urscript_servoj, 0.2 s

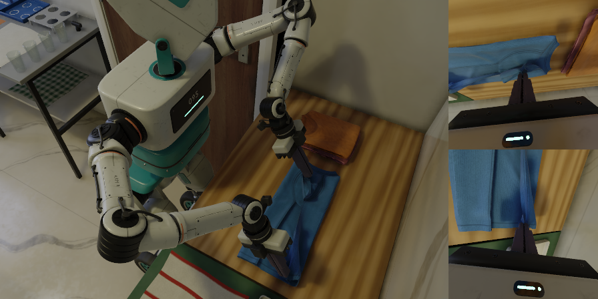R joints 110 43 -125 110 -114 55 -14, 555 -209 41, 49 0 -87, 87 1 49, 2. L joints 121 26 -127 123 63 -60 106, 493 109 80, 56 0 -83, -1 100 -1, 2. Torso joints 292. Base. Camera 606 -618 1013, -32 56 -77, 87 50 -1
servoj([1.9160, 0.7501, -2.1743, 1.9165, -1.9885, 0.9582, -0.2386]) # right
rq_move(252) # right
servoj([2.1083, 0.4468, -2.2249, 2.1455, 1.1073, -1.0498, 1.8547]) # left
rq_move(250) # left
set_torso([0.292])
set_base([0.000, 0.000, 0.0000])

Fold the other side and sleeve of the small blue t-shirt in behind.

servoj([1.8997, 0.7681, -2.1837, 1.9632, -2.0894, 0.9552, -0.1619]) # right
rq_move(255) # right
servoj([2.0716, 0.4389, -2.2339, 2.1813, 1.0455, -1.0719, 1.9202]) # left
rq_move(244) # left
set_base([0.000, 0.000, 0.0001])
